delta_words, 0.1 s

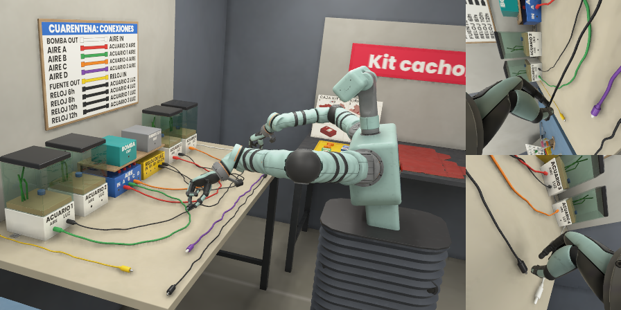R 156 618 2053, 10 93 36, -96 0 27, 9, tips 12 24 105, 13 54 105, 6 36 62. L -86 548 1209, -27 71 -65, 92 0 -38, 0, tips 13 -30 104, 14 -47 105, 6 -37 56. Base. Camera 1501, 2 30 95, 100 -7 0

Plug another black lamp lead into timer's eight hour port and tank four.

R down 4 near 1 tipaway 2t500501499i500501500m500500499 L right 0 open 1t500497499i500503499m500500500 B500500500
